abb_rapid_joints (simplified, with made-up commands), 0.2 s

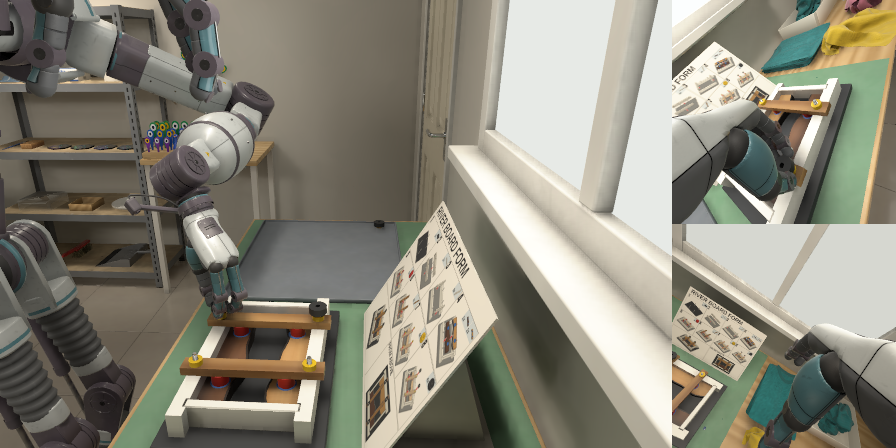R joints 74 94 -43 125 -96 75 -146, 497 -460 533, 0 0 -100, 100 0 0, 119, tips 21 -14 152, 30 130 154, 6 130 155. L joints 72 29 -100 123 24 -68 64, 438 -114 107, 1 3 -100, -74 67 1, 22, tips 22 -35 153, 34 -76 154, 8 -79 154. Torso joints 560. Base. Camera 699 -873 561, -5 93 -36, 100 5 -1
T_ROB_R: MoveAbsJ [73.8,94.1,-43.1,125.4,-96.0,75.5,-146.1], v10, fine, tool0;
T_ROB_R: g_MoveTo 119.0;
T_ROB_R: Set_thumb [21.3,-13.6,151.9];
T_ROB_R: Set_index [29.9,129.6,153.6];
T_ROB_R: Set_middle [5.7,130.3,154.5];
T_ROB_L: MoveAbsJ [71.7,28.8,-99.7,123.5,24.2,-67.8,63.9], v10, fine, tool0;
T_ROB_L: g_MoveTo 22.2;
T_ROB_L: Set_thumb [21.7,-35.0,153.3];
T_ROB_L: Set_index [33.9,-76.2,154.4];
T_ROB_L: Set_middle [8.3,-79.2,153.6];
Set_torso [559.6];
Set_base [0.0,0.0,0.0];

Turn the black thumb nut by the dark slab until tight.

T_ROB_R: MoveAbsJ [73.8,94.2,-43.1,125.3,-95.9,75.4,-146.3], v10, fine, tool0;
T_ROB_R: Set_thumb [21.2,-13.5,151.9];
T_ROB_L: MoveAbsJ [80.7,30.5,-106.4,119.9,39.2,-46.0,40.4], v200, fine, tool0;
T_ROB_L: g_MoveTo 7.7;
T_ROB_L: Set_thumb [24.1,-63.1,144.5];
T_ROB_L: Set_index [31.8,-63.7,150.2];
T_ROB_L: Set_middle [8.0,-69.0,149.4];
Set_base [0.1,-0.2,0.0];
